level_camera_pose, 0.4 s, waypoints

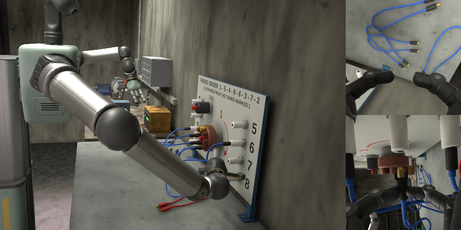R 178 407 1003, 12 8 99, 2 100 -8, 7, tips 0 -14 129, 23 88 141, 0 11 131, -23 82 143. L -178 346 1622, 29 92 -27, -25 35 91, 24, tips 0 22 129, 23 -102 129, 0 -20 130, -23 -101 131. Base. Camera 602, 1 23 97, 100 -6 0
R545602501512508599502600492007t500500500i500500500m500500500r500500500 L456587656529592473475535591024t500500500i500500500m500500500r500500500 B500500500

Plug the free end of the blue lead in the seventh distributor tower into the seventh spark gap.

R545601501512507599503600492000t500519486m500470475r500497501 L456587655529592472475535590024m500499500r500497497 B501500500
